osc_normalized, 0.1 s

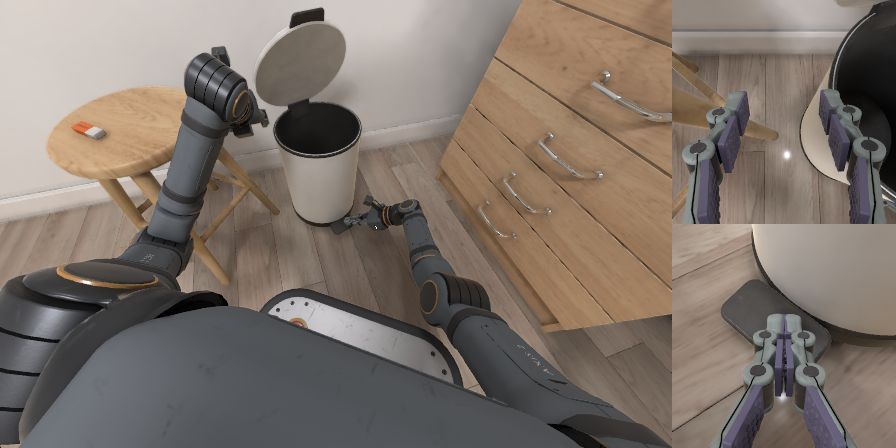R 552 119 50, 0 81 -59, 100 1 1, 0. L 516 378 405, 60 39 -70, 57 -82 3, 55. Camera 118 23 733, 50 17 -85, 32 -95 0

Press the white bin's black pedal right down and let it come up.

[0.001, -0.002, 0.025, 0.003, 0.001, 0.006, 0.99, 0.000, 0.000, 0.000, 0.000, 0.000, 0.000, -0.03]
